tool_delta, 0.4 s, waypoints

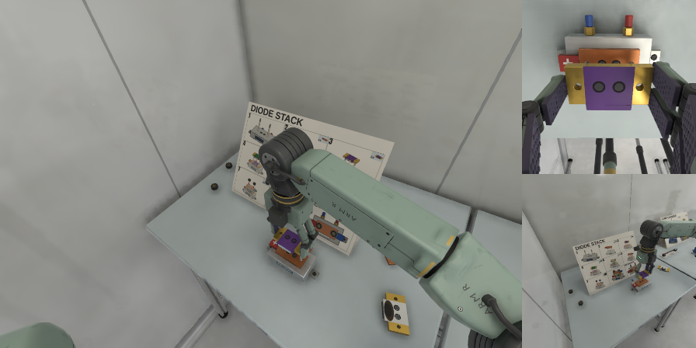R 12 504 326, 0 100 0, 78 0 -62, 75. Base. Camera 612, -8 67 73, 99 11 0

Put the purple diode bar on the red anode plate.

R500500507500500500493 B500500500
